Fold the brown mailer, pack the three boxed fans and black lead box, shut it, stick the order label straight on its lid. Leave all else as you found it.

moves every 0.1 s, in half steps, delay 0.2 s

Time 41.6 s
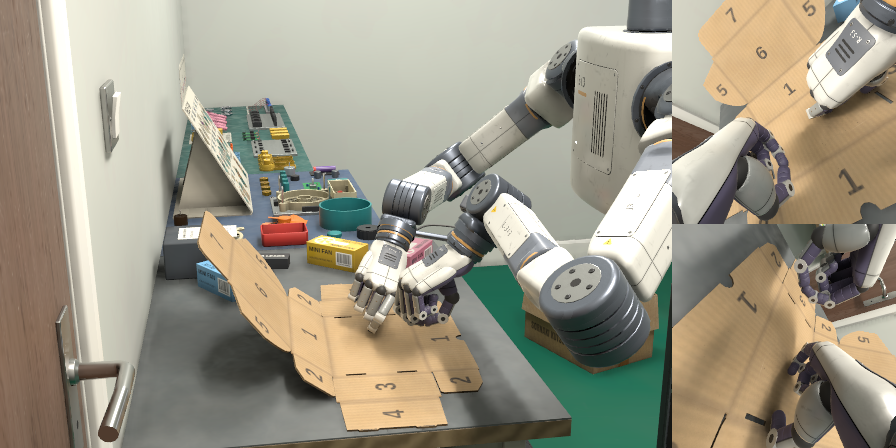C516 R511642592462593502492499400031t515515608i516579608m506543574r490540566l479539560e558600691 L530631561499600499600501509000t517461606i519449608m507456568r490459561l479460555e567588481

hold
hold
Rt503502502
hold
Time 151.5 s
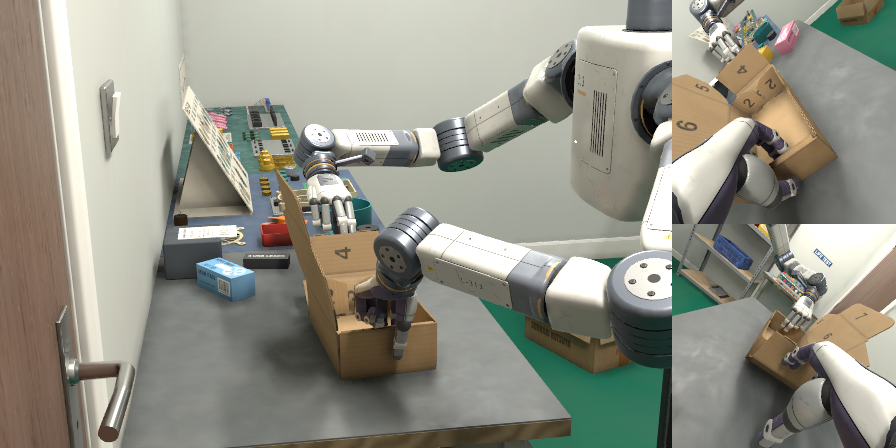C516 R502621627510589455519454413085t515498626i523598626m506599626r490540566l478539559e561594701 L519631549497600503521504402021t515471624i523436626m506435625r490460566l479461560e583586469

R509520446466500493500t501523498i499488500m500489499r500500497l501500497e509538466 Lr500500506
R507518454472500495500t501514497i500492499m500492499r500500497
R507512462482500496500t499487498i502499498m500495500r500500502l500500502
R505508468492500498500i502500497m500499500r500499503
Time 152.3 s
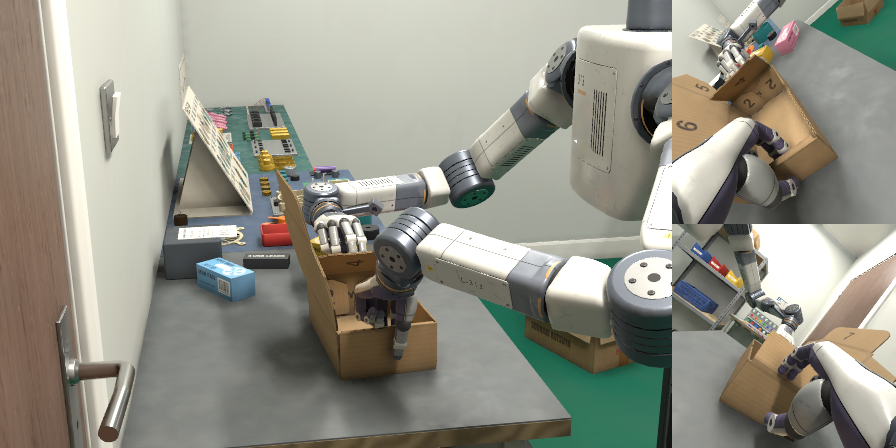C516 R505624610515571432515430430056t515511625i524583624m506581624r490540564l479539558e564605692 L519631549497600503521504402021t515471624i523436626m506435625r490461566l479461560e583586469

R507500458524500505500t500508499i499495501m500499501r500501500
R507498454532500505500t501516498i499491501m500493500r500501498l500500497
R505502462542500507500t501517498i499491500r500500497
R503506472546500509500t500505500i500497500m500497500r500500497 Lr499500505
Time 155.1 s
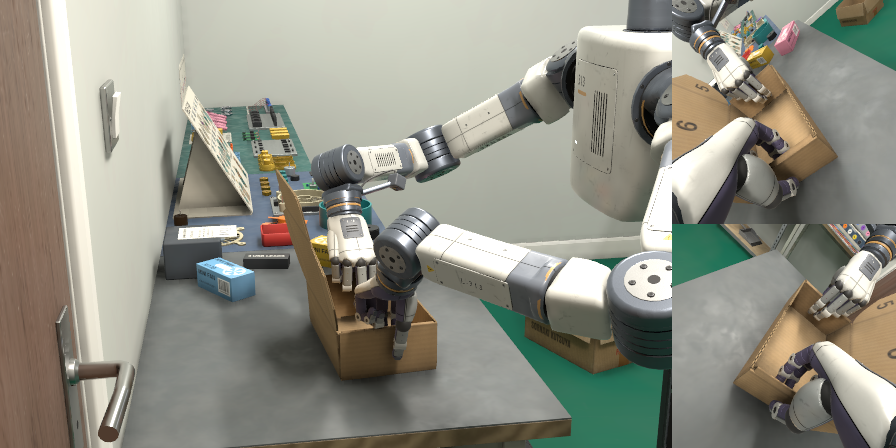C516 R508632601500600500523500403017t515529624i523561624m505561624r489546562l479541554e547591688 L519631549497600503521504402021t515471624i523436626m506435625r490460566l479461560e582586469

R494506502532504507500t503528489i499494498m500494497
R496506500534506507500t503527489i499492498m500493497
R496504498522504505500t503527489i499490497m500489496
Rt504527489i499489497r500499499l500501499
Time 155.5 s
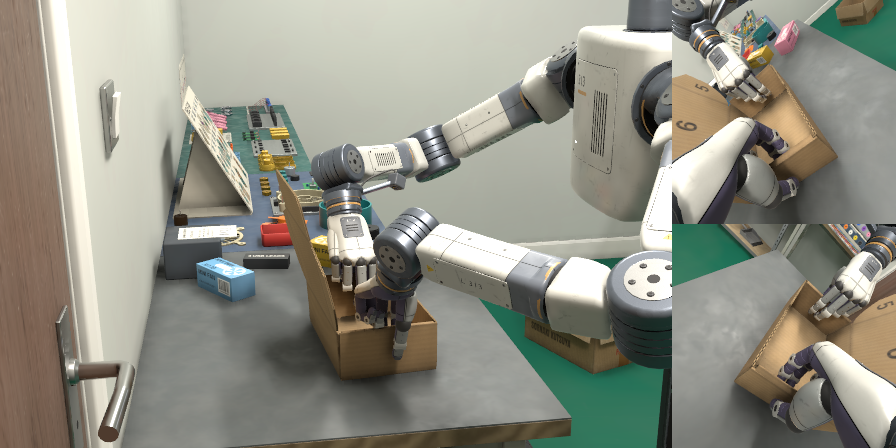C516 R507632602496599515523516404013t515533623i523561624m506561623r489546562l479541553e543589684 L519631549497600503521504402021t515471624i523436626m506435625r490460565l479461560e582586469

Rt504528488i499488496m500488495r500499498 Lr499500506
hold
Rt504530486m499487494l500500499
Lr500500506
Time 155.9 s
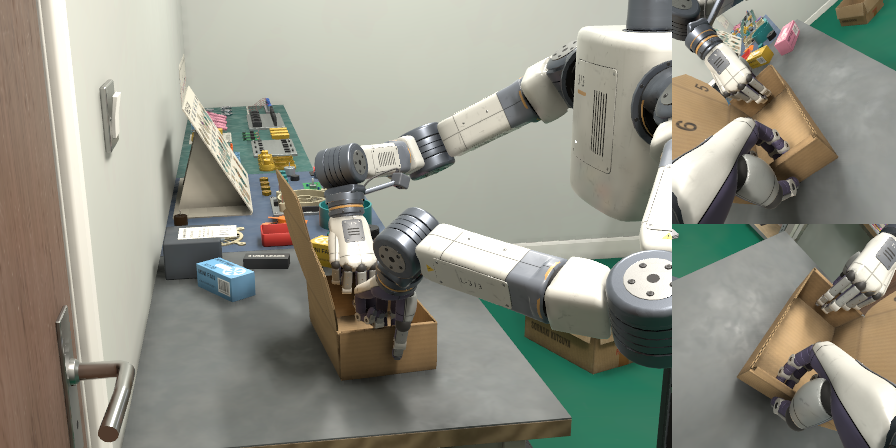C516 R507632602495597522521522405010t516535623i524559624m506560624r489545561l478542552e542588683 L519631549497600503521504402021t515471624i523436626m506435625r489461565l479461560e582586469

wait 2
R498500498
Rt504531485i498489496r500500498
hold
R498502498
Lr501500506
R498502498492502498500
R496500502476502493500
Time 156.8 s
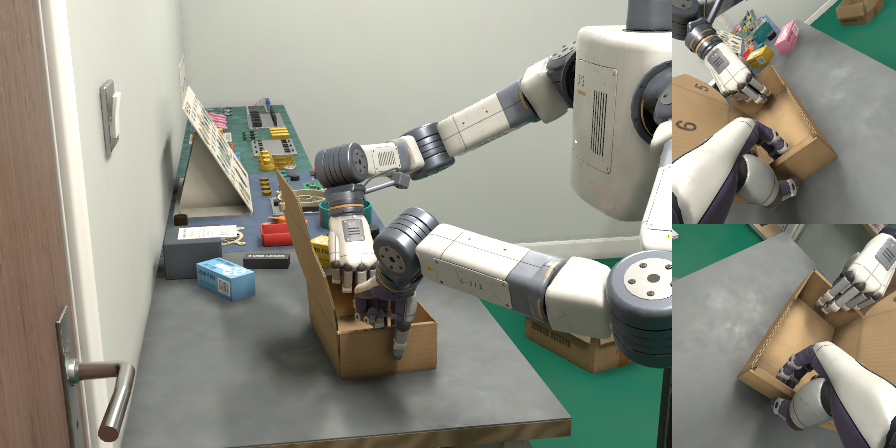C516 R507632602495597522521522405010t515535623i523559624m505560624r489546559l478541551e542588683 L519631549497600503521504402021t515471624i523436626m506435625r490461565l479461560e583586469

R496498504464502491500
R494498508460502491500 Lr500500506
R494502508i499493497m500492496r500498499
R494506506504504498500i499494498m501494497r500498499 Lr499500506
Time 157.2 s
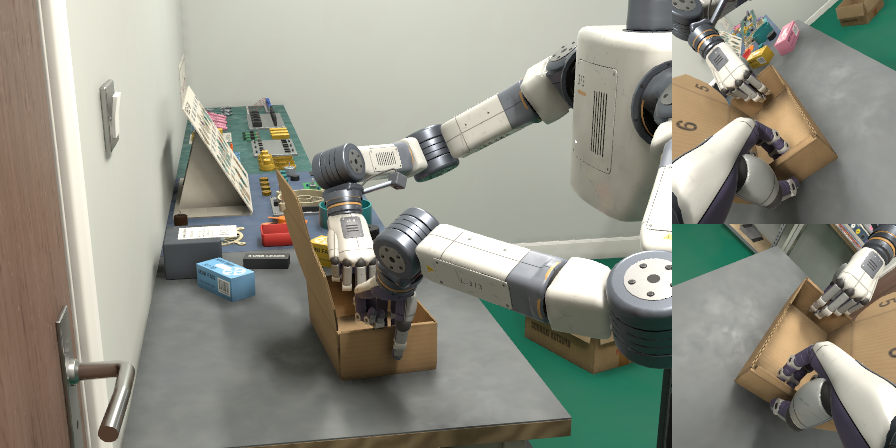C516 R508632601498600506522506403010t515531624i523556623m505556622r489547561l478541551e547591688 L519631549497600503521504402021t515471624i523436626m506435625r491460566l479461560e582586469

R494508502526506503500r500498499
R496508498536506505500t505537482e467474475
R496506496530504505500
Rt504533483m499493497r500499499
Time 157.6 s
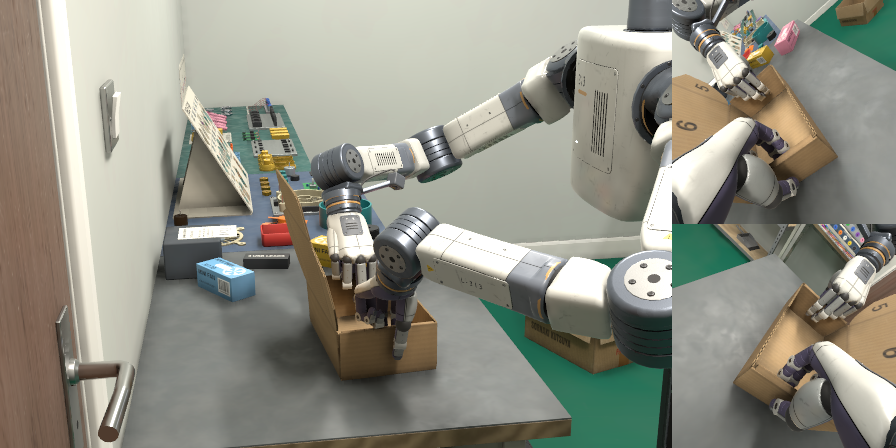C516 R507632602496599512522513403008t516533624i523556623m506556622r489547561l478541551e543588685 L519631549497600503521504402021t515471624i523436626m506435625r490460566l479461560e582586469

hold
R498502496500502498500t504531484r500499499
hold
hold
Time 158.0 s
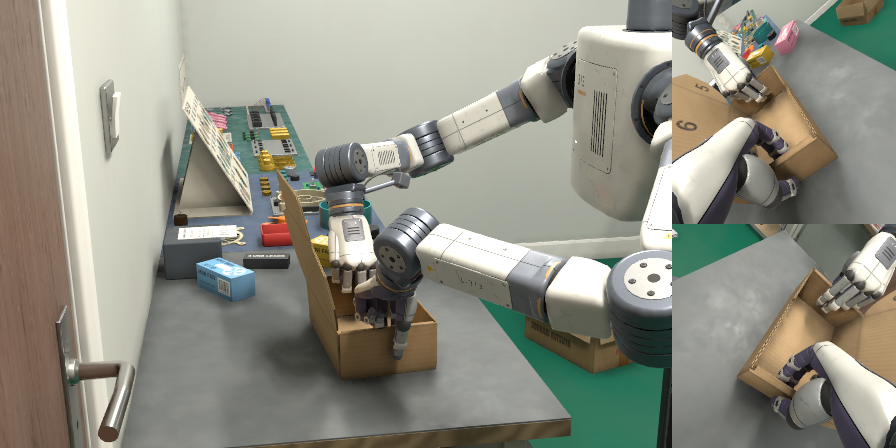C516 R507632602495597522521523405005t516536623i523556623m506556622r489547560l478541551e542587684 L519631549497600503521504402021t515471624i523436626m506435625r490461565l479461560e583586469

R496502500474500493500
R496500504454500491500
R496500506462502491500t504531484m500495498 Lr500499506
R494504506i499496498r501499499
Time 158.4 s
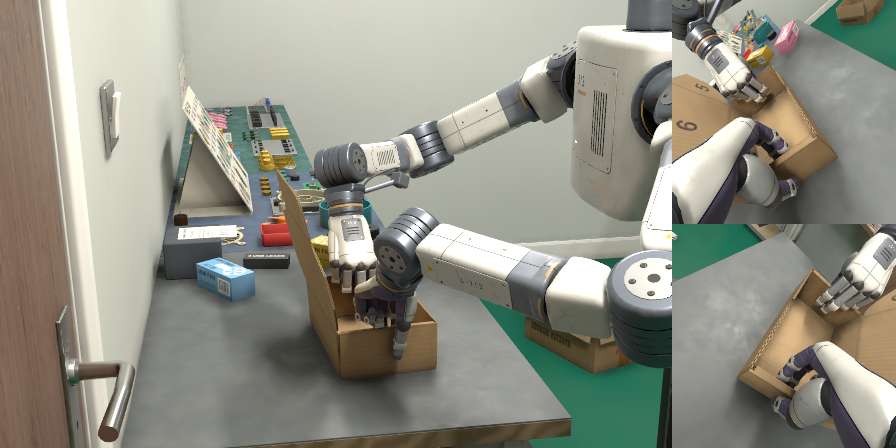C516 R507632602498600508522508403007t516533624i523555623m506555622r489547561l478541551e545589687 L519631549497600503521504402021t515471624i523436626m506435625r490460566l479461560e583586469

Rt504535483m500496499r501498499
Rt504537482
Rr500498499 Lr500500505
R496508506t503533484i500498499m499497498
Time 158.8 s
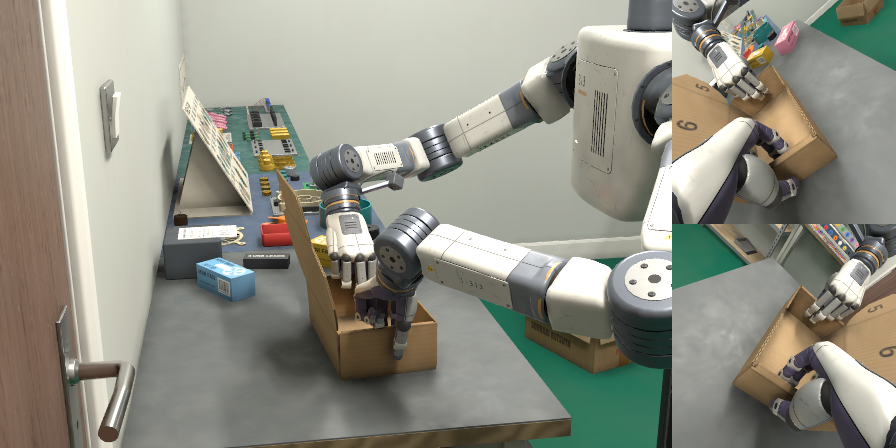C516 R507631602499600503523503403008t516532624i522554623m506554622r489548562l478541551e546590688 L519631549497600503521504402021t515471624i523436626m506435625r490460566l479461560e583586469

R496514506t503530487i500499500m499499499
R494518506t503528488i500501500m500500499
R494524506t502526489i500501501m500501500
R496530506t502525490
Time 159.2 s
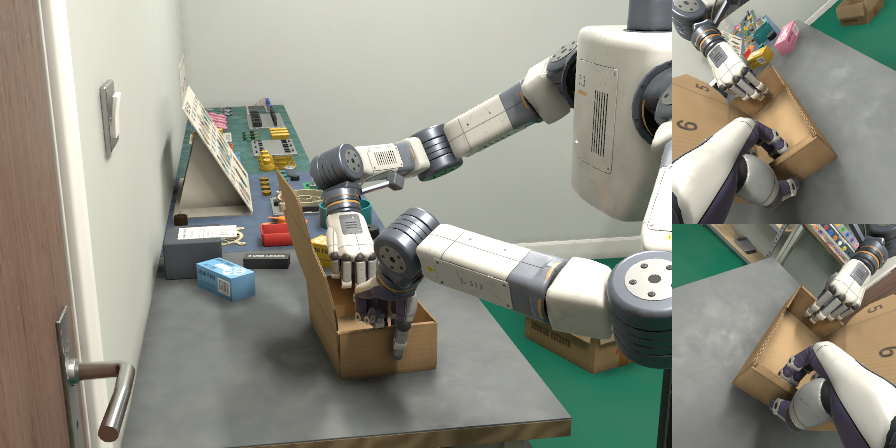C516 R507631602498600502523503403009t516532624i523556623m506555622r489548562l478541551e547590688 L519631549497600503521504402021t515471624i523436626m506435625r490460566l479461560e582586469

R496532506t501523491i499495498m500496498
R496534508t501523492i499495498 L504526498r500501504
Rt501523492m500497499
Ri500497499
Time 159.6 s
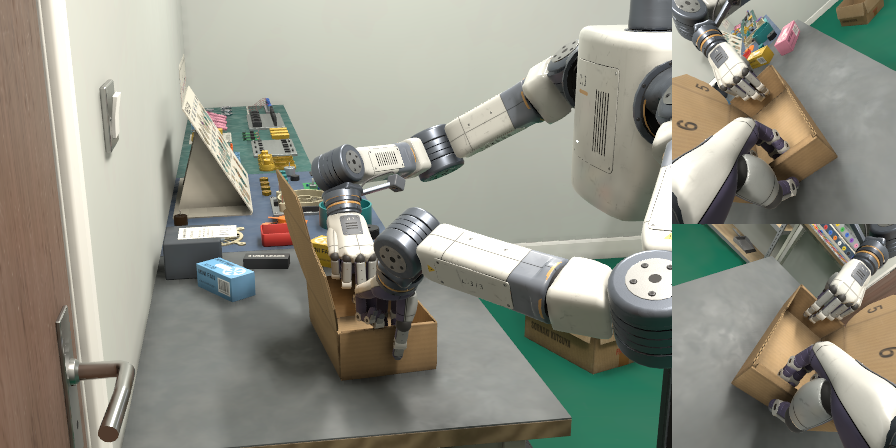C516 R507632601497600502523502403010t516530624i522555623m506555622r489547561l478541551e547590688 L519631549497600503521504402021t515471624i523436626m506435625r490460566l479461560e582586469

Rt501523492i500498499r500499499
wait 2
R496526510t502532487i499493497m500494497r500498499
R496520510500504492500t503534485i499492496m500493496
R496512512504504494500t503535485
R496504512504504494500
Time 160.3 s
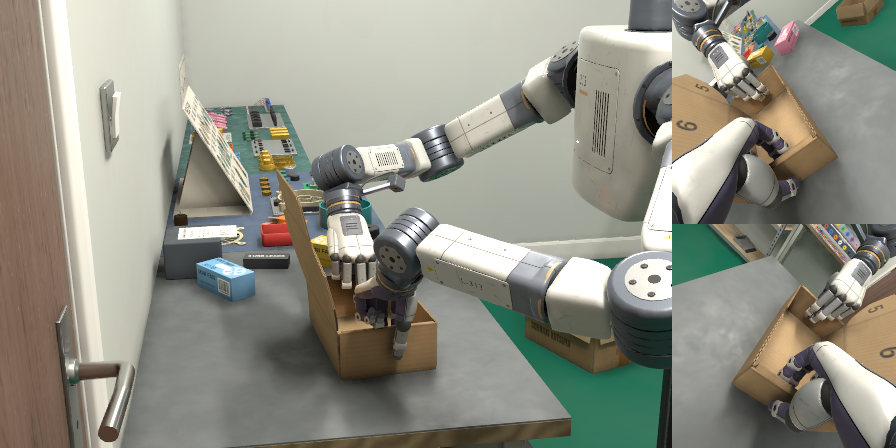C516 R507632601497600503523504403007t516531624i523553622m506553621r489547561l478541551e546590688 L519631549497600503521504402021t515471624i523436626m506435625r490460565l479461560e582586469

R498502510502506494500t503533485
R498502510i498493497m499494497r500499499
hold
hold
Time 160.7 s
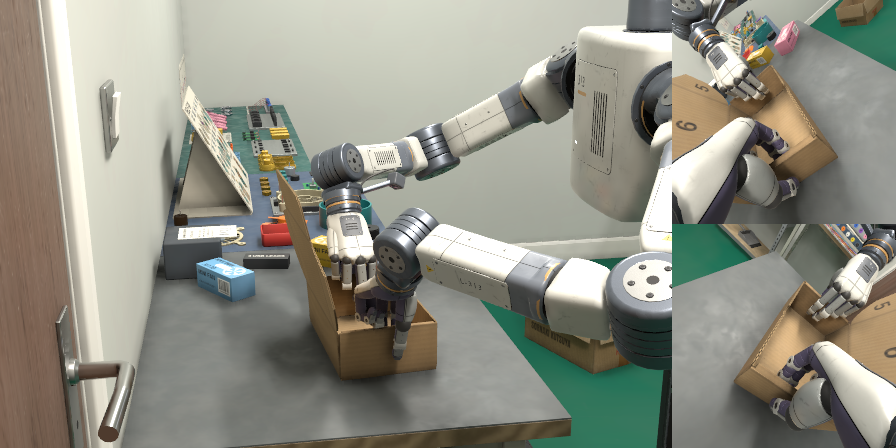C516 R507632602498600508523508403005t516533624i523553622m507553621r489547561l478541551e545589687 L519631549497600503521504402021t515471624i523436626m506435625r490460565l479461560e582586469

Rt504531486
R496506508496504496500m499493496
R496512508
R496518510
R496524510
